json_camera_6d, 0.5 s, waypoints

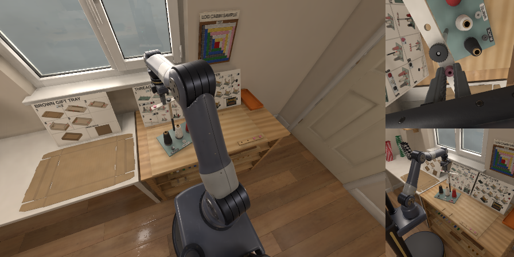R -165 -153 722, 0 62 79, 49 69 -54, 14. Base. Camera 1533, 0 -63 -78
{"arm": {"position": [-0.165, -0.153, 0.722], "rotation": [0.872, -0.383, 0.304, 0.489, 0.686, -0.538], "gripper": 0.014}, "base": [0.000, 0.000, 0.000]}

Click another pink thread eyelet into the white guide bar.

{"arm": {"position": [-0.165, -0.149, 0.726], "rotation": [0.872, -0.383, 0.304, 0.489, 0.685, -0.540], "gripper": 0.007}, "base": [0.000, 0.000, 0.000]}
